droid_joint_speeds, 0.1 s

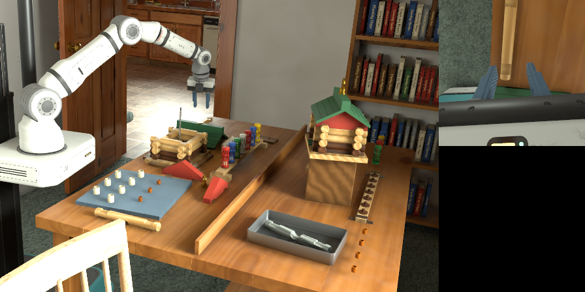R joints -55 49 64 9 56 138, 454 608 113, 0 23 -97, 100 5 1, 44. Torso joints 417. Base. Camera 1018 -1492 654, -21 93 -32, 97 24 6

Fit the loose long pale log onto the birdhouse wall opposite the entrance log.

[-0.09, 0.20, -0.36, -0.01, 0.06, 0.52, 0.60, 0.000, 0.000, 0.000, 0.00]
